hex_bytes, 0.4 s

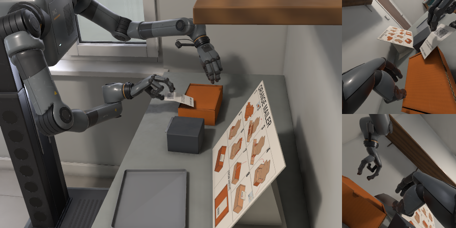R -42 657 1285, 86 46 -22, 46 -89 -7, 23, tips 17 28 122, 25 68 124, 6 68 123, -13 40 62. L 131 655 1398, 23 96 -15, -28 21 94, 30, tips 17 -24 123, 26 -70 125, 6 -70 125, -13 -40 66. Base. Camera 778, -3 50 86, 100 5 0

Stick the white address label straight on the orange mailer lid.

7FA7BF7F47727FA7FCC018008008008008008008008008007FF8077DE7689417C888378B7DAAF4800800800800800800800800800800800800800800800
